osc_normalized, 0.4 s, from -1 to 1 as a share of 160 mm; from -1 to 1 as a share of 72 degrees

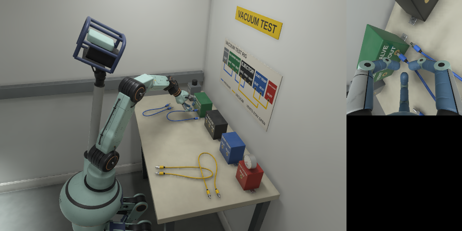R 552 327 77, 65 -1 -76, -76 1 -65, 20, tips 0 -18 133, 16 9 132, -15 9 132. Base. Camera 79 -973 911, 22 81 -55, 97 -24 2

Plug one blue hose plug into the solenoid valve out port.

[0.026, 0.004, -0.034, -0.004, -0.032, 0.007, 0.71, 0.000, 0.000, 0.000, 0.000, 0.000, 0.000, 0.000, 0.000, 0.000, 0.000, 0.000, 0.000]
